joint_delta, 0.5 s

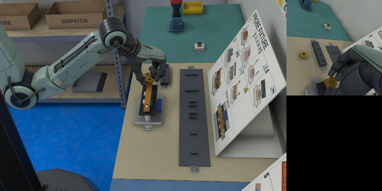R joints -28 4 121 18 -91 -24, 456 285 89, 0 0 -100, 53 84 0, 27, tips 19 33 148, 31 79 150, 8 79 149, -13 48 79. Torso joints 646. Camera 841 -585 771, -34 71 -62, 92 37 -8

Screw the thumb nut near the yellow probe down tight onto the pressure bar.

R500500500500500501475t503522495i498485497m500488497r500500499
